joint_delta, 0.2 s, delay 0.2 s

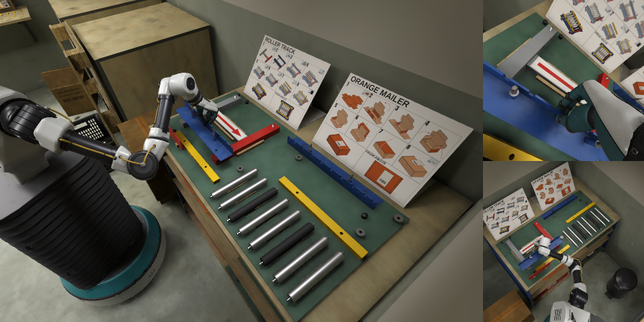R joints 33 53 107 44 -102 37, 493 -477 95, -17 10 -98, 87 -44 -20, 0, tips 15 40 124, 23 54 126, 6 54 125, -10 42 56, -22 42 51. Torso joints 212. Base. Camera -172 -1051 757, 58 36 -73, 47 -88 -6

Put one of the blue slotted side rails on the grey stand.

R500498497498503496500t503526488i498487495m499488494r500500500l500500500 B500500500
